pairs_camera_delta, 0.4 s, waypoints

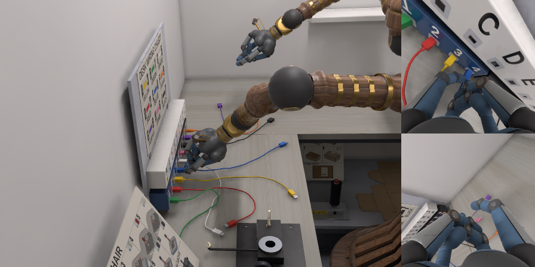R 172 -319 2016, -74 54 40, 67 68 30, 0, tips 0 27 137, 22 0 179, 0 -26 94, -23 1 179. L -55 114 1631, -70 59 40, -70 -65 -29, 0, tips 0 -26 137, 11 -12 175, 0 25 94, -11 -12 175. Base. Camera 962, -6 -87 -49

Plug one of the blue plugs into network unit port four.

R: position x=-1 y=+1 z=+1 thumb thumb_x=+0 thumb_y=+8 thumb_z=-16 index index_x=+0 index_y=+0 index_z=-1 middle middle_x=+0 middle_y=+1 middle_z=+16 ring ring_x=-1 ring_y=+1 ring_z=+0 | L: position x=+0 y=+5 z=+1 rotation rx=+0.0 ry=-0.5 rz=+0.8 thumb thumb_x=+0 thumb_y=-7 thumb_z=-15 index index_x=-20 index_y=+10 index_z=-13 middle middle_x=+0 middle_y=-1 middle_z=+14 ring ring_x=+20 ring_y=+10 ring_z=-13 | base forward=+0 left=+0 turn_left=+0.0
